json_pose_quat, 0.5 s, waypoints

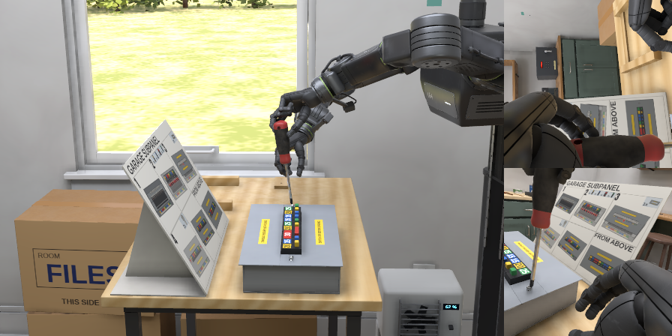R 511 9 114, -3 59 -81, 94 28 17, 18, tips 13 24 104, 20 54 105, 5 55 105, -8 34 56, -18 33 50. L 559 124 249, 54 42 -73, -65 76 -5, 26, tips 12 -20 104, 20 -59 105, 4 -58 105, -8 -36 47, -18 -35 43. Base. Camera 861 1698 619, -14 -95 -27, -99 15 -1
{"right": {"position": [0.511, 0.009, 0.114], "rotation": [0.191, -0.548, -0.776, -0.247], "gripper": 0.018, "thumb": [0.013, 0.024, 0.104], "index": [0.020, 0.054, 0.105], "middle": [0.005, 0.055, 0.105], "ring": [-0.008, 0.034, 0.056], "little": [-0.018, 0.033, 0.050]}, "left": {"position": [0.559, 0.124, 0.249], "rotation": [0.350, -0.333, 0.869, 0.107], "gripper": 0.026, "thumb": [0.012, -0.020, 0.104], "index": [0.020, -0.059, 0.105], "middle": [0.004, -0.058, 0.105], "ring": [-0.008, -0.036, 0.047], "little": [-0.018, -0.035, 0.043]}, "base": [0.000, 0.000, 0.000]}

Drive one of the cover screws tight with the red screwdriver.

{"left": {"position": [0.557, 0.126, 0.251], "rotation": [0.350, -0.333, 0.869, 0.108], "gripper": 0.011, "thumb": [0.014, -0.040, 0.098], "index": [0.019, -0.050, 0.103], "middle": [0.004, -0.048, 0.101], "ring": [-0.009, -0.036, 0.047], "little": [-0.017, -0.034, 0.043]}}
